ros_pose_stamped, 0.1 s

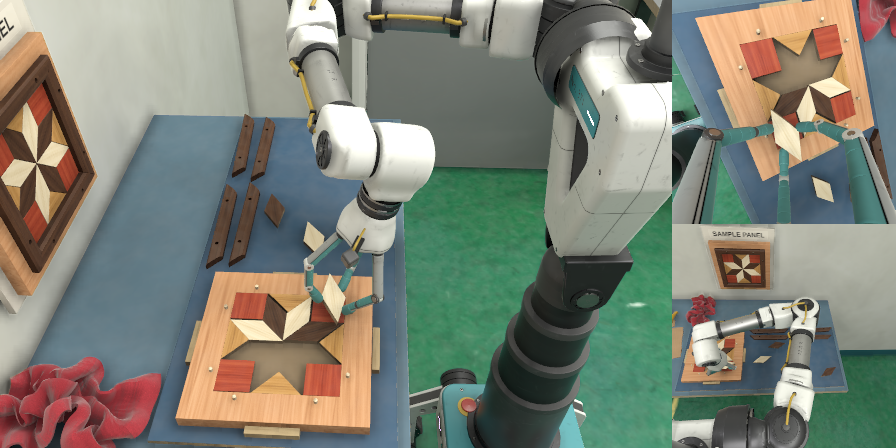R 374 33 66, 28 2 -96, 63 -76 17, 38, tips 0 -24 199, 24 13 199, -22 13 199. Base. Camera 336 621 799, 4 -72 -70, -100 -4 -2
pose: {position: {x: 0.3738, y: 0.0334, z: 0.0662}, orientation: {x: 0.927, y: 0.346, z: 0.138, w: 0.042}}
gripper: {position: 0.0383}
thumb: {thumb_x: 0.0000, thumb_y: -0.0237, thumb_z: 0.1987}
index: {index_x: 0.0240, index_y: 0.0133, index_z: 0.1992}
middle: {middle_x: -0.0221, middle_y: 0.0128, middle_z: 0.1992}
base: {forward: 0.0000, left: 0.0000, turn_left: 0.000}

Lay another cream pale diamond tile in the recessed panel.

pose: {position: {x: 0.3782, y: 0.0411, z: 0.0661}, orientation: {x: 0.960, y: 0.245, z: 0.121, w: 0.059}}
gripper: {position: 0.0235}
thumb: {thumb_x: 0.0000, thumb_y: -0.0208, thumb_z: 0.1980}
index: {index_x: 0.0136, index_y: 0.0090, index_z: 0.1963}
middle: {middle_x: -0.0125, middle_y: 0.0111, middle_z: 0.1972}
base: {forward: 0.0000, left: 0.0001, turn_left: 0.000}
